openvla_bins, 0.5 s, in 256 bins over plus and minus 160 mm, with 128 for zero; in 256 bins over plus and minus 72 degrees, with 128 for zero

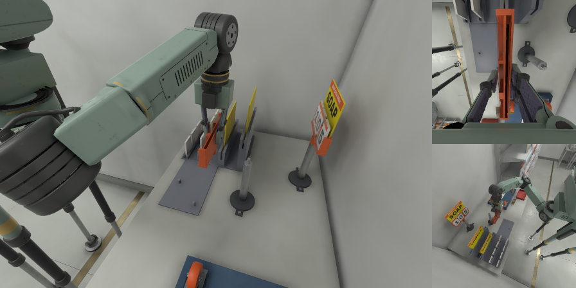R -8 -29 560, -3 79 62, 96 20 -20, 23. Base. Camera 562, 2 -79 -61

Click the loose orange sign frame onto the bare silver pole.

198 124 98 128 128 128 31 128 128 128
